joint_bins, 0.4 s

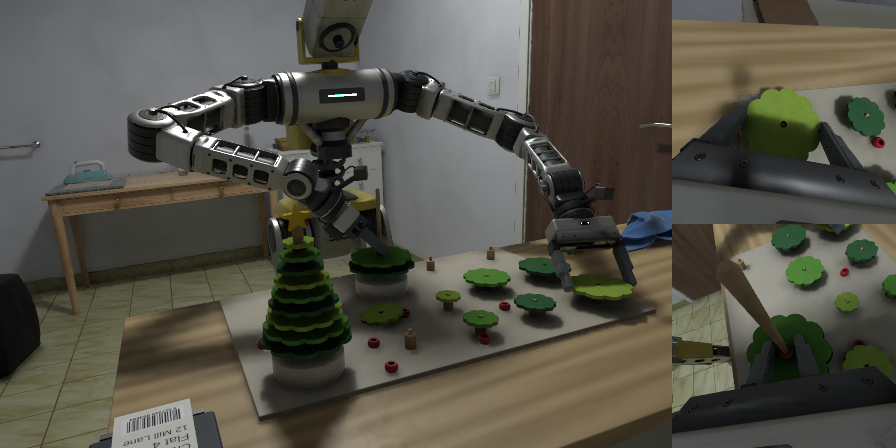R joints 76 51 -102 113 -87 30 -29, 400 -58 100, 12 70 -71, 99 -17 0, 29. L joints 58 42 -76 69 -117 29 10, 643 244 45, 66 -26 -71, -37 -93 0, 98. Torso joints 423. Base. Camera 1219 -460 377, -91 34 -24, 37 93 -6

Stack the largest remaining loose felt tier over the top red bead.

131 143 133 136 139 135 118 66 141 146 122 164 143 141 118 216 128 128 128 128
